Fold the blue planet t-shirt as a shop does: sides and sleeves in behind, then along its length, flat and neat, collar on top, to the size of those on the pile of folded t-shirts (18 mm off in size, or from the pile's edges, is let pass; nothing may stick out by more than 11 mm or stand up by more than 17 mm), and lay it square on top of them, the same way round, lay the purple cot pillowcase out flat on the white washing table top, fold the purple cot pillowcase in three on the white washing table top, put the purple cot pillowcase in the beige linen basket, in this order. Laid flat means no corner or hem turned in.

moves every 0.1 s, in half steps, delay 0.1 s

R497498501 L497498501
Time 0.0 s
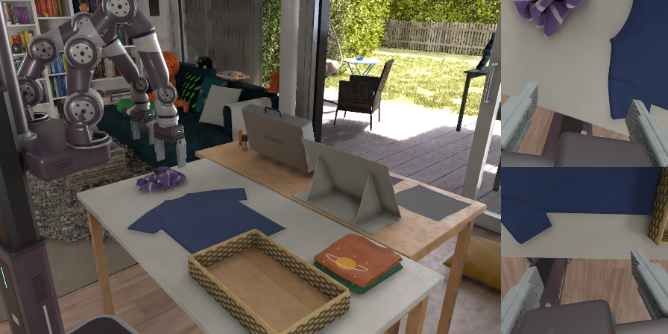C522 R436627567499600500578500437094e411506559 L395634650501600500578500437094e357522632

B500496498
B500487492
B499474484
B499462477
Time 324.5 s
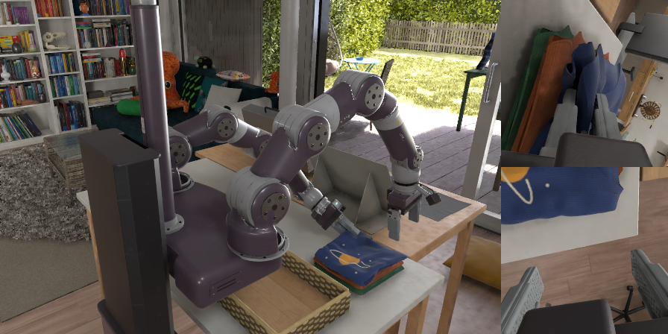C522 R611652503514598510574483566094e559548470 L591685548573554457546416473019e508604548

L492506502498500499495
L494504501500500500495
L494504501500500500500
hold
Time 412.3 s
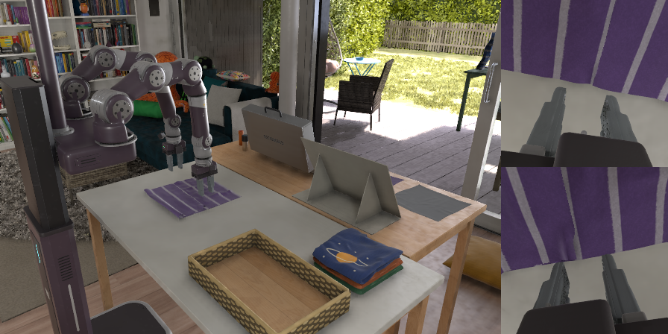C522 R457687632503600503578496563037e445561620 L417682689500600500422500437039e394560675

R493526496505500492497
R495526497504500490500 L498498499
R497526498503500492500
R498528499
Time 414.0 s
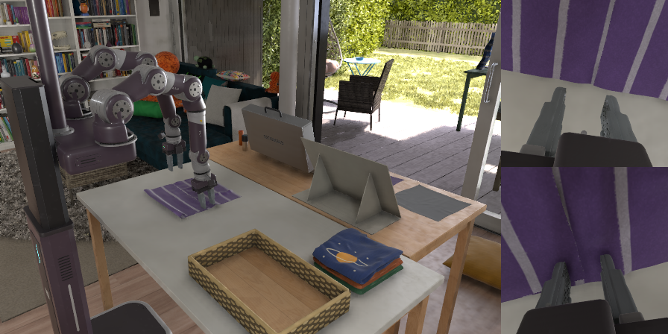C522 R458700633510599508577488562034e445575620 L417682689500600500422500437039e394560675

R500464500500500504500 L508494505
R505458503 L512492510501500498500
R512454510498500503500 L521492515
R523454519498500503503 L528490522502500497500
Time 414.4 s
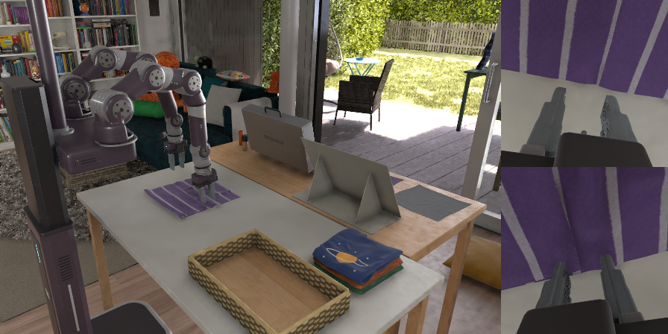C522 R458693633508599508578489562034e445568619 L419681691500600500422500437039e395561676

R534458528498500503500 L535488527503500495500
R538462533496500502500 L539486529
R541466533496500502500 L537486528502500497500
R539470532 L537488528502500497497
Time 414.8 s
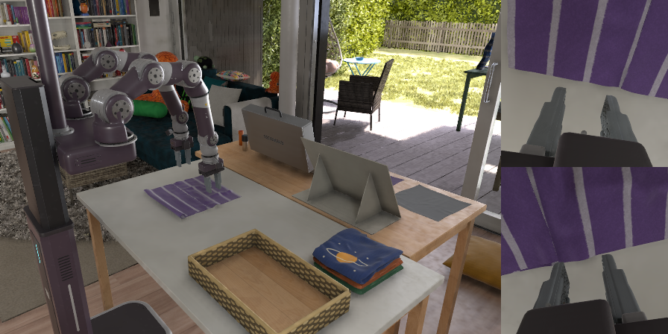C522 R465684639505600506578492562037e445561618 L427679697502600502422503437039e396562677

R537472531 L539488529
R541472533500500500500 L539488529502500497500
R543474534 L537488531
R541478533 L537488531
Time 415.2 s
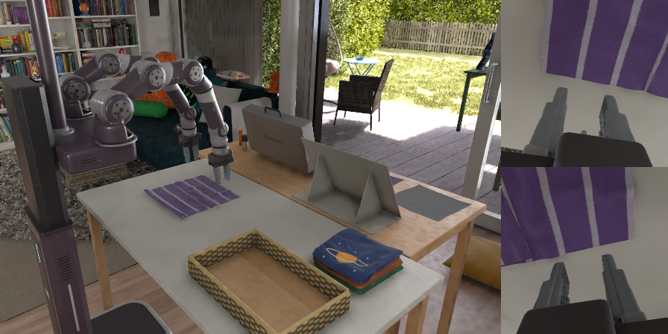C522 R474678646504600505578494563037e447561618 L436676703504600503422505438036e397565679

R539480532500500500500 L537488528502500497500
R537484528 L533490523
R528490522500500500500 L526492519
R519492514 L518494513
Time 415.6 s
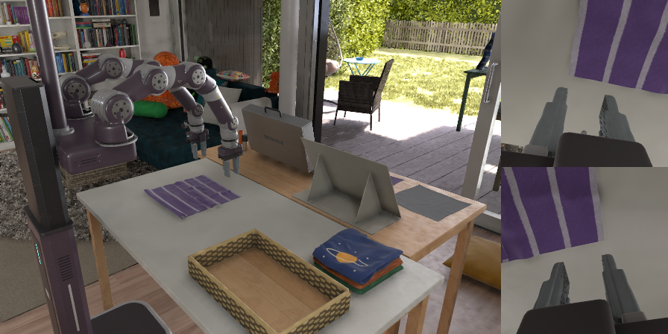C522 R484674654504600504578494563037e449564619 L444674710505600503422506438036e398569680

R509494508 L508496505
L502496501
hold
hold
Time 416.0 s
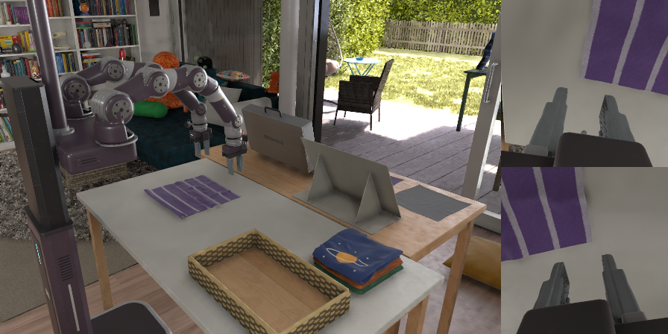C522 R486673656504600504578495563037e449566619 L447673712506600504422507438036e399571681

R499500497
R499508497e497522498 L498508499
R498524499e498534499 L498524499
R498538499e499546502 L497538498e502542501
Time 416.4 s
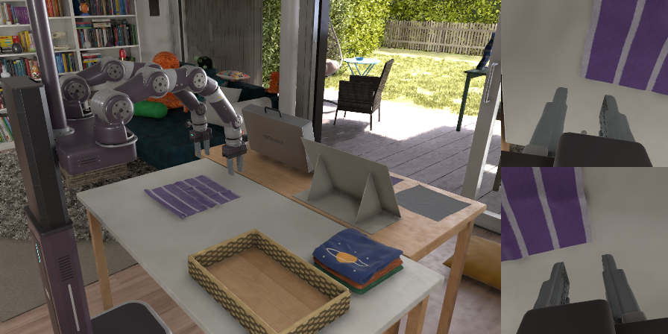C522 R487674656504600504578494563037e449568619 L447674712506600504422507438036e399572681

R498546499e502554501 L498546499e502550501
R497552498e502556501 L498552496e500556500
R498546499e501552503 L499546497e500552500
R498536499e500544500 L498536499e500542500
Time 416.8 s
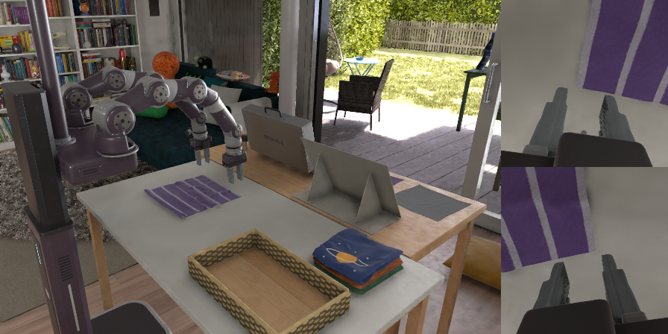C522 R486685656504600504578495563037e449578619 L447685712506600504422507438036e399582681

R498520499e500530500 L498522499e500530500
hold
hold
hold
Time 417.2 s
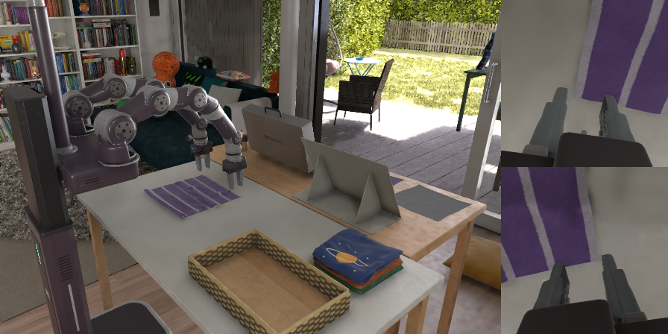C522 R486690656504600504578494563037e449584619 L447690712506600504422507438036e399588681

hold
hold
R498504499499500502500 L498504499
R500510500496500502497 L498508499499500502500
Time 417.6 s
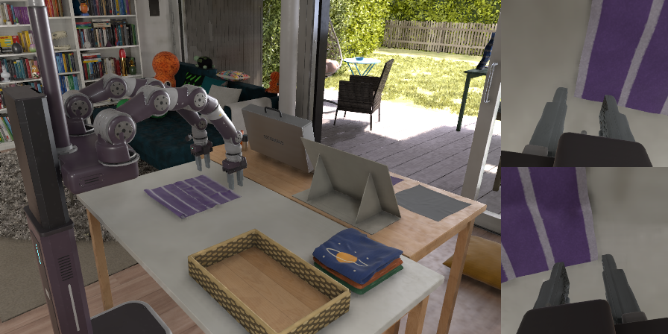C522 R486690656504600504578495563037e449584619 L447691712506600504422507438036e399588681

R502518501496500502500 L501516503497500505500
R503522502498500503500 L502520504497500505497
R502526501495500504500 L501526503496500507500
R503528502495500504500 L502526501496500507500
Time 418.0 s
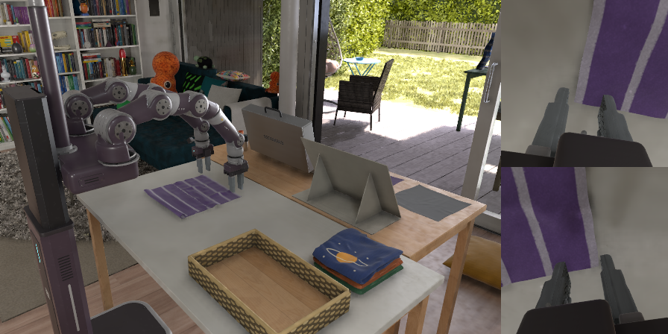C522 R487695657501600501578499563034e450590619 L447695713502600501422502438033e400594681

R503528502495500504500 L502526501497500505500
R502524501497500505500 L502522501497500505500
R500518500498500503500 L499516502
R500512500 L497512501499500502500
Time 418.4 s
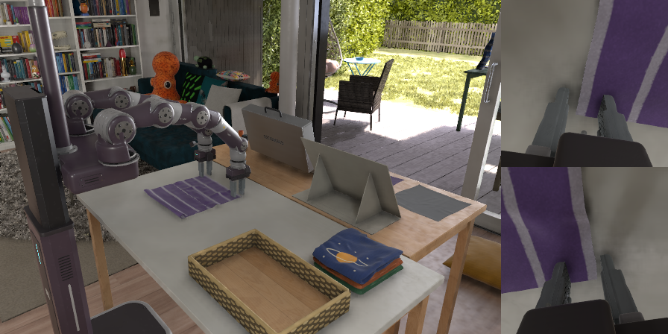C522 R488701657497600497578504563034e450600620 L448700713497600498422497438033e400606681

hold
Le506506506
R498502499499500502500
hold
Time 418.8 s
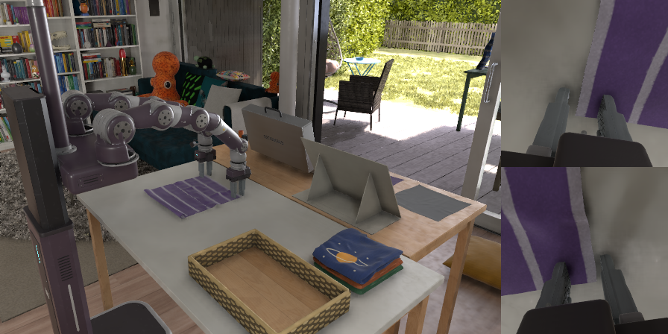C522 R488702657497600497578504563034e450603620 L448700713497600498422496438032e400608682

hold
R497504498497500501491 L493506496498498503493
R493504496496500502482 L490504494498498503484
R488504493 L488504493498500503500
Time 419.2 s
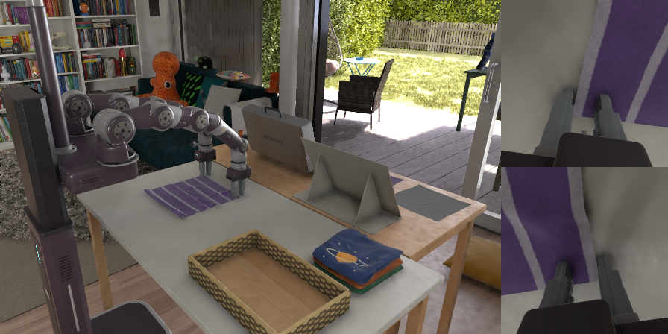C522 R488702657496600496578506563017e450604620 L448701713496600497422495437017e401608682

R486502489499500502492 L486502489498500503491
R482502487498500503492 L482502487498500503491
R488502490499500502495 L486502489499500502495
R491502492 L489502491499500502495
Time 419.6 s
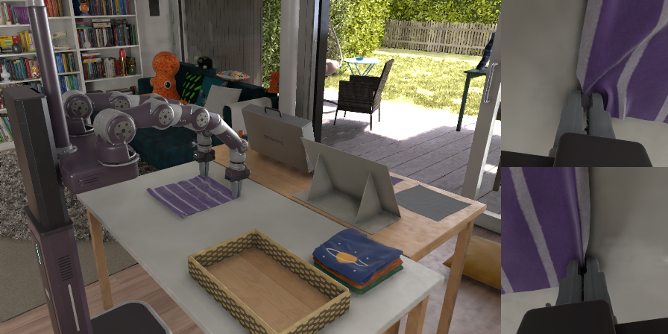C522 R486702656495600495578507563005e450602620 L446700712495600496422494437008e401605682

R493502493
hold
hold
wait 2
R493496493501500498500 L489500491501500498500
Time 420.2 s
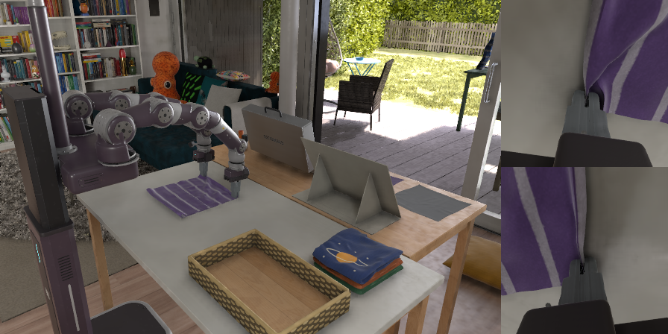C522 R485702655495600495578507563003e450601620 L446700712495600496422493437002e401604682

R488488490503500495500 L484492488505500496500
R482476487504500493500 L479482485505500496500
R478468482503500495500 L475470480503500495500
R472464478504500498500 L470464476503500495500
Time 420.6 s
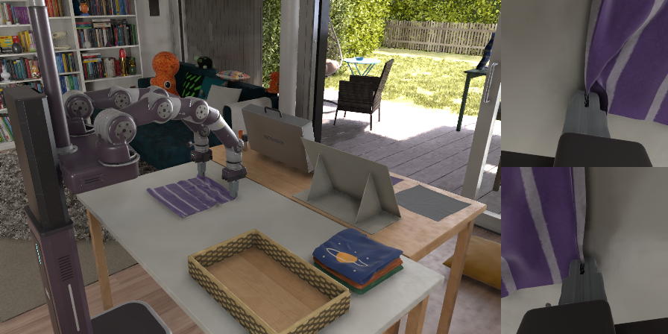C522 R483700654498600497578503563003e449593620 L443699710497600498422497437002e402595682

R468462475504500498500 L468460475502500497500
R468462475502500497500 L468460475502500497500
R470464476502500497500 L468462475502500497500
R470462476 L468462475502502497500
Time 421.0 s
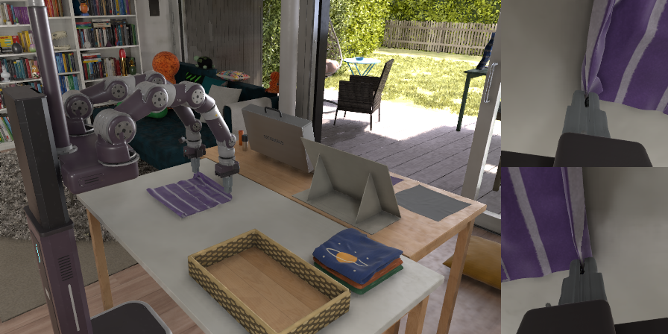C522 R477692649501600500578499563003e447579618 L437691705501600501422501437002e400579681

R470462476503500499500 L470462476502502497500
R468462475504500498500 L470462476502500497500
R469464474502500497500 L468462475
R469464474502500497500 L468464475502500497500
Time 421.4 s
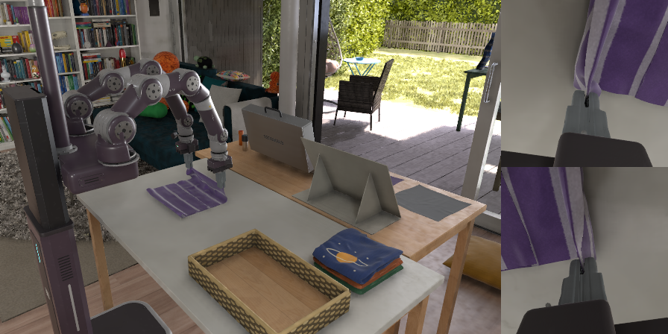C522 R471684643503600503578496563003e443567615 L430683699504600503422505437002e397567678

R470466476505500496500 L468466475502500497500
R472468478 L472468478502500497500
R475472480504500498500 L473472479502500497500
R479478485 L480478483502500497500
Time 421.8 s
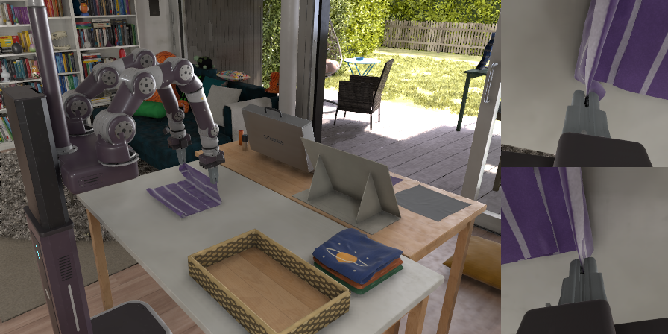C522 R464676638506600506578492562003e438557611 L424676694507600505422509437002e393557675

R484484488501500498500 L486484489
L492492495
L495498497
hold
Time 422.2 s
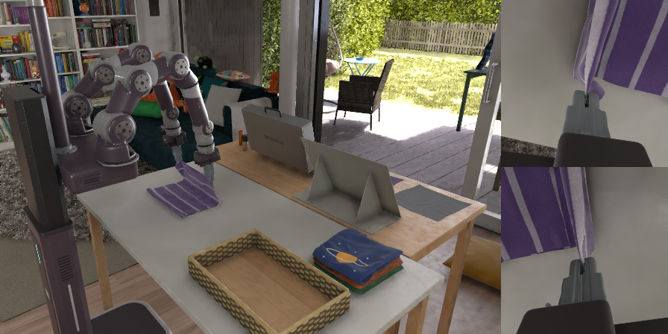C522 R461673636507599507578490562003e436553609 L420672692509599506423511438002e391552673

hold
hold
R493498493504500498500 L493496493502500497500
R486498489505500496500 L486496489503500495500
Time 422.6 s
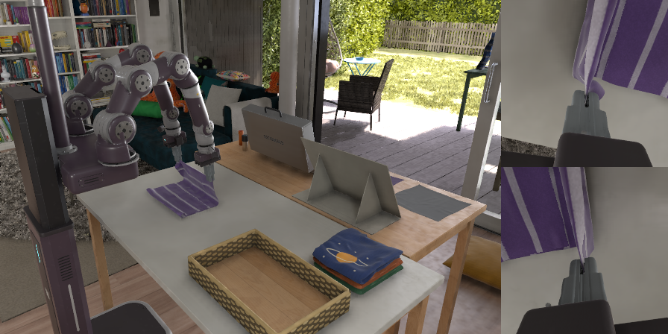C522 R461673636507600507578490562003e436553609 L420672692509599505423510438002e391552673

R477496483506500494500 L480498483504500493500
R473500479506500494500 L475500480504500493500
R472508478506500494500 L472508478504500493500
R471518479505500496500e501506506 L470518476504500493500e499504497
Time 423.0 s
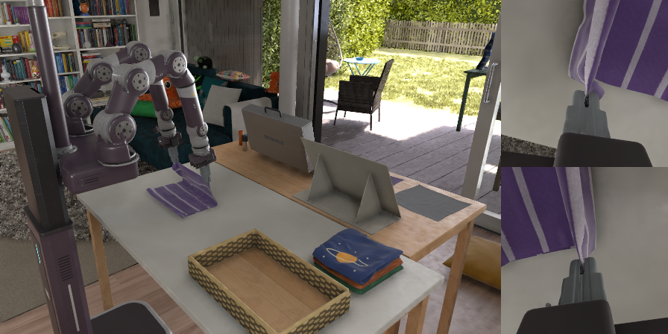C522 R457673632511599511577485562003e434551608 L416672688513599508423516438002e390550672

R472526478505500496500e503516511 L472524478504500493500
R472530478506500494500e504522509 L472530478504500493500
R472530478506500494500 L469530478503500495500
R472528478506500494500 L469528478503500495500
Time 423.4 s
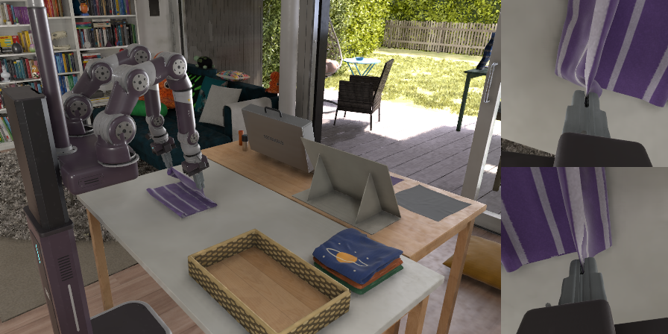C522 R451679628514598515576479561003e434554609 L410678683519598511424522438002e390554671

R472528478508500495500 L472528478504500493500
R472528478507500497500 L472526478504500493500
R473528479505500496500 L472528478504500493500
R473528479506500494500 L472528478503500492500
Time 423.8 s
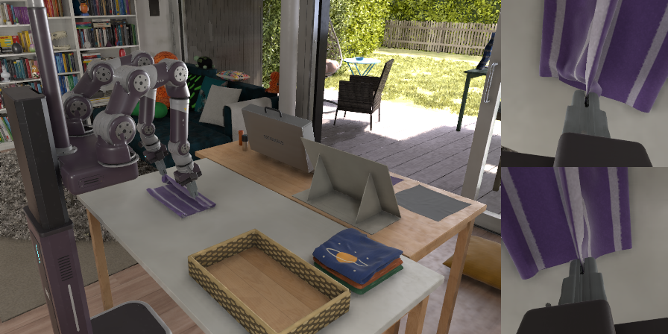C522 R445685623517597520576474560003e434561611 L404684679523596514425527439002e393560672

R473528479508500495500 L473528479503500492500
R473528479507500497500 L472528478503500495500
R473528476507500497500 L473528479503500495500
R473528476505500496500 L473526479503500492500
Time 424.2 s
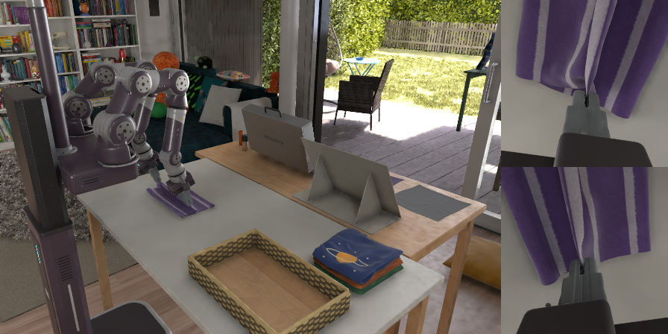C522 R439692619520595524575469559003e435569613 L398691674527595516427531440002e395570672

R473524479505500496500 L472524480503500492500
R476520482505500496500 L474520481503500495500
R481514486504500498500 L479514485502500497500
R485508486504500498500 L484508488
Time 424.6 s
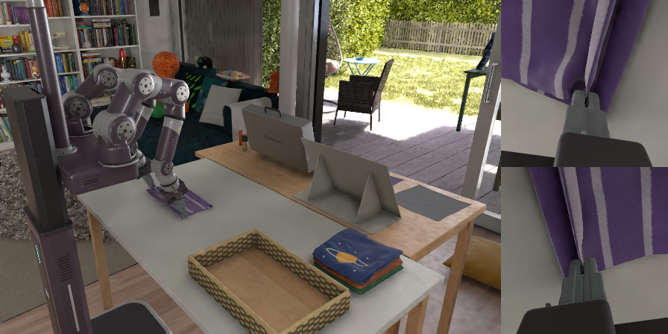C522 R434698614523593528574465557003e434578614 L393697670532593518428536440002e397580672

L493502493
hold
hold
R497500498496500502510 L497500498500500504505
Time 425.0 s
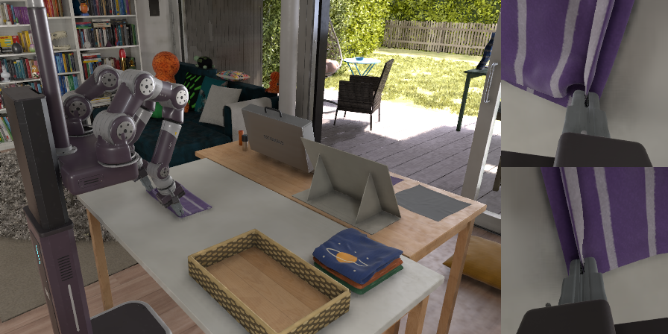C522 R432699613524593529574463557003e433581614 L391698668533593518429537440002e397583671

R495500497491500504511 L497500498497500508511
R493500496484500507500 L495500497496500514500
R492500495480502509504 L492502495494500520505
R491500492478502512500 L486504492491500522500
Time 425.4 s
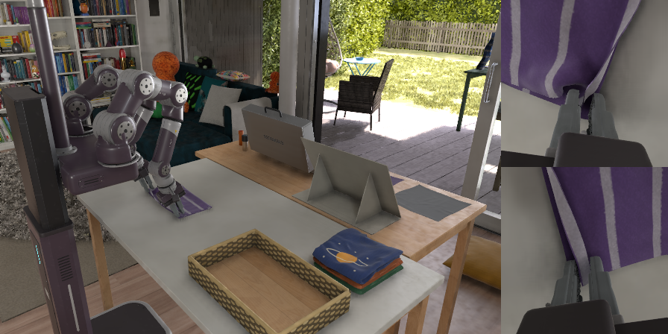C522 R432699612521595523575470559014e432579616 L390698668527595516426531440013e398580670

R488500490479500515500 L484504488488500523500
R484500488484500514500 L479502485491500518500
R482500484492500509503 L474498481493500512500
R483496485496500507500 L476494482494500506500
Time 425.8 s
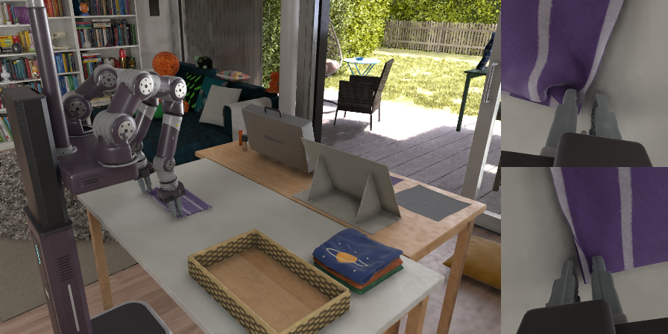C522 R429700610511599508577486562018e431575618 L387700666511599510423515438018e399577669

R486490489497500505504 L481488486496500502507
R490480494 L486478492498500503500
R493470496499500502505 L492468495498500503510
R495468497499500502500 L496466495
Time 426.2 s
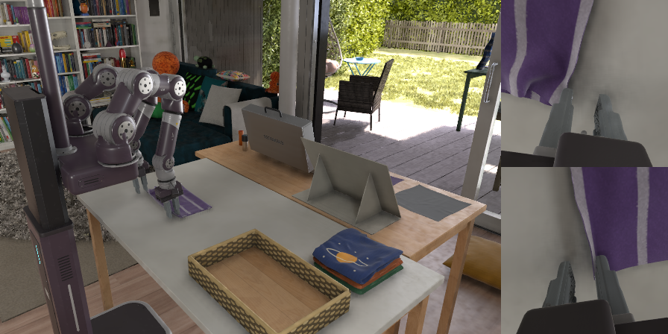C522 R426697608507600506578491562030e430571617 L383696663507600506422510438030e398572668

R496470500499500502505 L501470498499500502505
R497470501499500502500 L501472498
R498470503499500502505 L502470497499500502504
R496470502 L504470498
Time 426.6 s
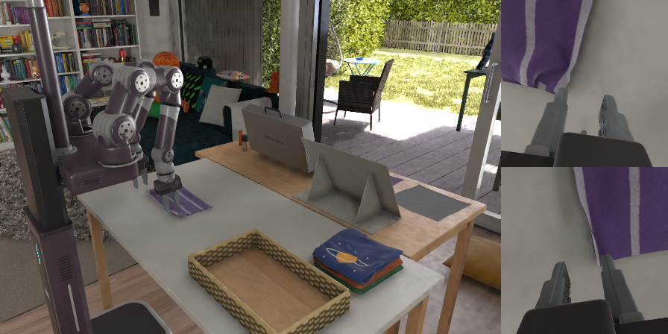C522 R425691608506600505578492562035e429565616 L383690662506600505422508438035e396567667

R494470501497500501505 L506470499499500502505
R497470505 L507470497
R497470508499500502504 L507472497499500502504
R497472505 L510474499
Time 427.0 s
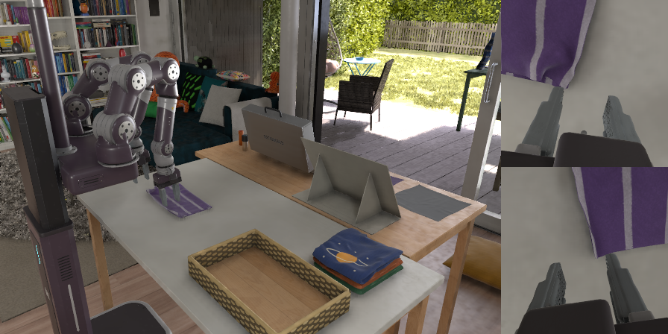C522 R425684609506600504578493562045e426558614 L384683662505600505422507438044e394559665

R500474504499500502500 L510476499499500502500
R500480504 L508480498
R498486503 L506486499
R499492502
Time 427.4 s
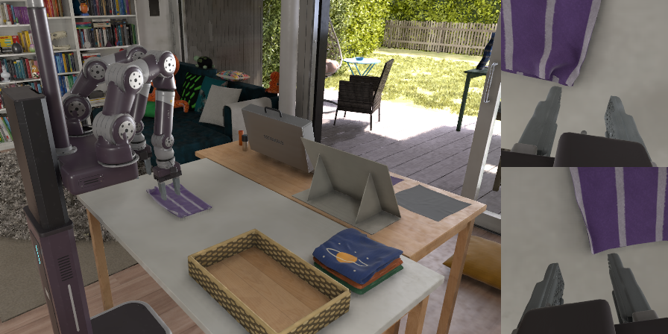C522 R425679610505600503578495562049e424552612 L386678662504600504422506438048e392552663

L500496500500500500503
R498498499
hold
hold
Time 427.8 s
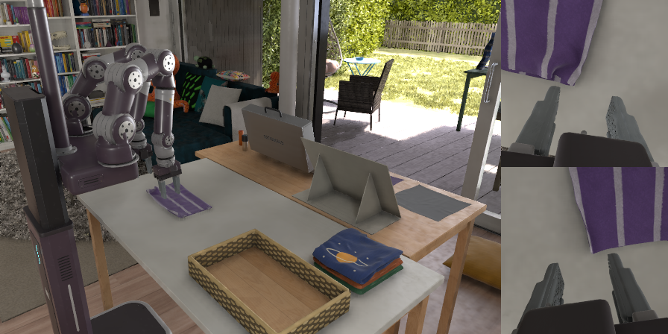C522 R425678610504600503578495562049e424551611 L387677662504600504422506437051e391551663

hold
R500506504 L504506498
R499512509500500500503 L512514496
R501520513 L518520495
R500526514 L520526494
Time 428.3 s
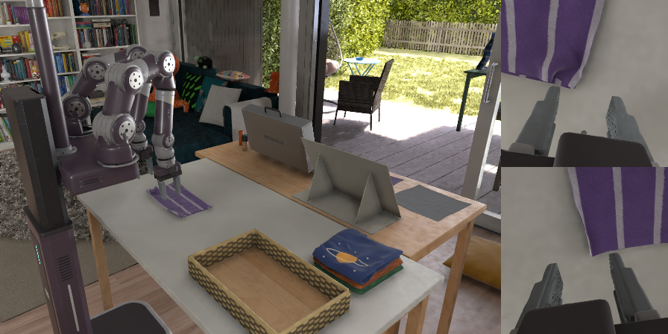C522 R425679611504600503578495562052e424552613 L388679661504600504422506438051e393553662

R499530516 L520532494501500498500
R502534515503500499500 L520536494502500497503
R501536513 L515536495
R499538509501500498500 L510536495
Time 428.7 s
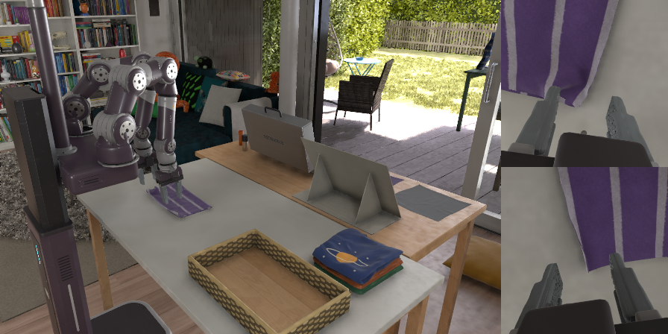C522 R425686615504600503578494562052e425560617 L393686660505600505422507438054e398561660

R498540503 L507536497
R499538502502500497500 L503538499
R500536500 L498536499501500498500
R498532499 L496530500
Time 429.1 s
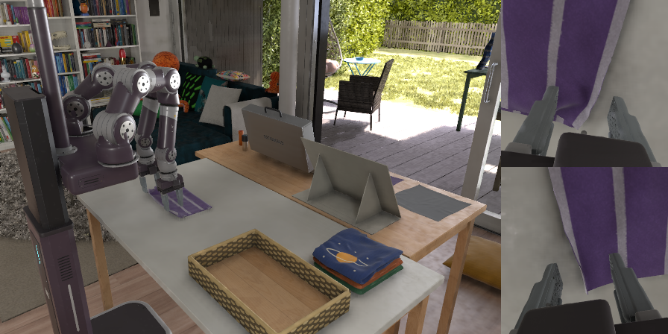C522 R426695617506600504578493562052e426569621 L395695660505600505422507438054e402570660

R498526496 L498522499501500498500
R498518499503500499500 L498516499
R498508499 L498508499
hold
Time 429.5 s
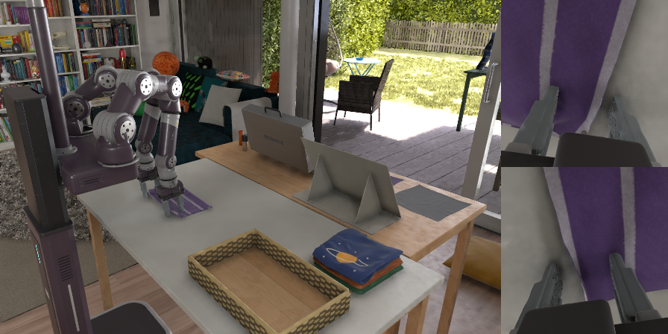C522 R426701616506600505578492562051e427575623 L395701660506600505422508438054e403576661

hold
R502504501501500498493 L502502501502500497490
R505504503502500497484 L506502506503500495481
R507502507504500493500 L509502508504500493500
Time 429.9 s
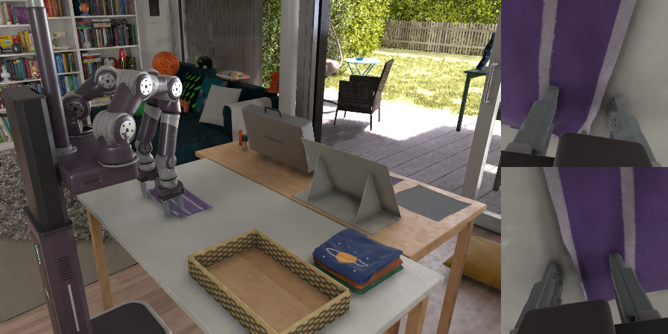C522 R426701617506600505578492562035e427576623 L395701660507600506422509438037e403576661

R510502506504500493490 L509502508506500494490
R512502510507500493500 L511502509507500493500
R512502507508500491491 L509502508507500493490
R512502507506500490500 L512502510508500491500
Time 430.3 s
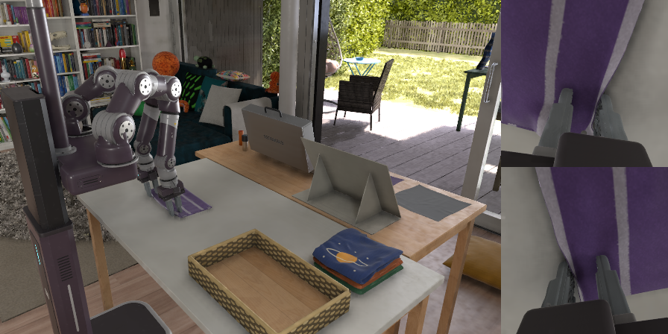C522 R427701618509599508578488562026e426576623 L396701661510599508423513438026e403577661

R510502506505500492491 L509502508506500494492
R512504507503500495491 L509502508504500498492
R510502506501500498495 L510502506503500499495
R508500505 L508502505
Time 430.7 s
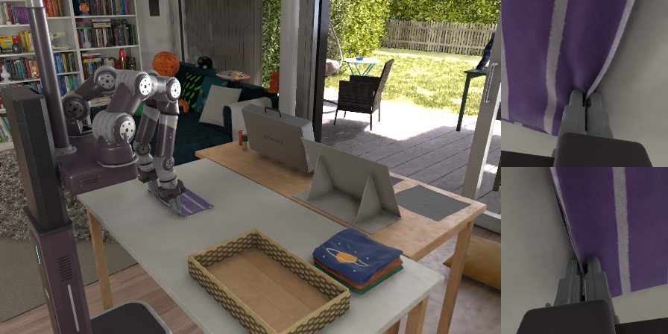C522 R429701619514598511577482561008e426577623 L398701663515598512424519438006e403577661

hold
R502500501501500498500 L502500501
hold
R498500499500500500490
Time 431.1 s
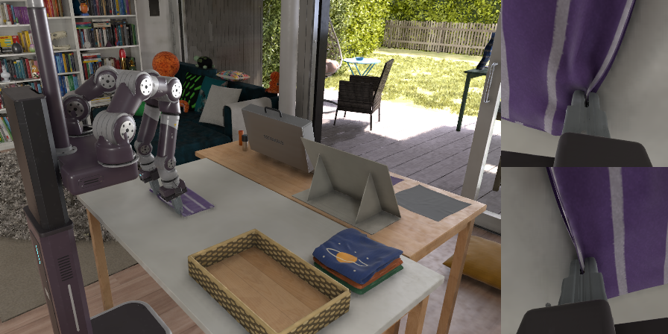C522 R430701620515598512577481561003e426576623 L400701664515598512423519439002e403577661

hold
hold
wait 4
R497502498
hold
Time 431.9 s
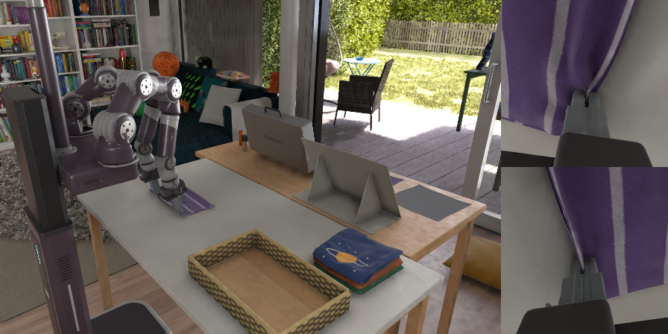C522 R430701620515598512577481561003e426576623 L400701664515598512423519439002e403577661

hold
hold
R503494499 L503494502498500499500
R507486504500500504500 L506486506496500500500
R511478509502500508500 L509478508493500500500
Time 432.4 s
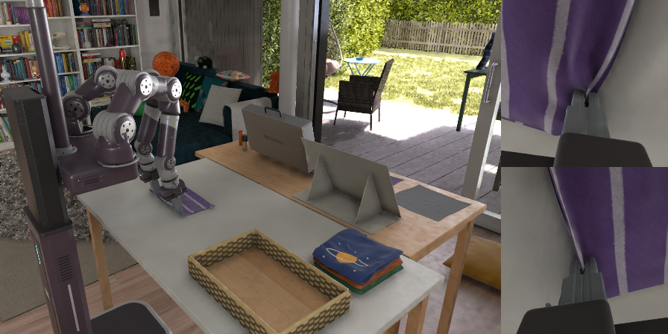C522 R430701620515598512577481561003e426576622 L400700664515598512424519439002e403576661

R514472511502498508500 L514472511493500500500
R519466514499498506500 L518466513493500503500
R521462515497500505500 L520462517495500504500
R521462515495500504500 L520462517497500505500
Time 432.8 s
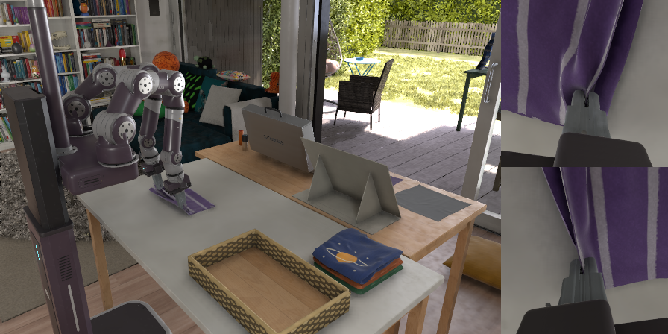C522 R434695623509599512577485562003e430569619 L403694667514599507423515438002e400569665

R520464517495500504500 L521464515499500506500
R518466516495500504500 L521466515499500506500
R518470513496500502500 L518470513497500505500
R514476511497500501500 L512478510
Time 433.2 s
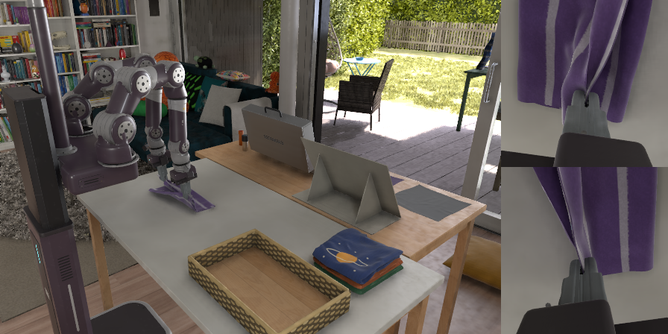C522 R439686627506599508578490562003e431560616 L408686671510599505423511438002e396559666

R509484508497500501500 L509484508499500502500
R504490505 L505490503
hold
hold
